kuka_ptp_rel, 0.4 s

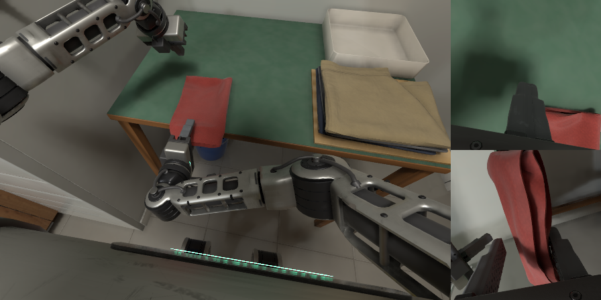R joints 47 -16 -111 71 -26 -97 -161, 416 150 779, 98 1 -17, -17 1 -98, 48. L joints 65 39 -61 77 -123 65 -147, 638 225 866, 54 -14 -83, -6 -99 14, 0. Torso joints 355. Base. Head 9 58. Camera 108 10 1213, 52 8 -85, 15 -99 0

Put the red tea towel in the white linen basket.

R: PTP_REL {A1 0.07, A2 0.08, A3 -0.02, A4 1.85, A5 -0.02, A6 -1.54, A7 -0.77}
R: GRIP(43.4)
L: GRIP(3.3)
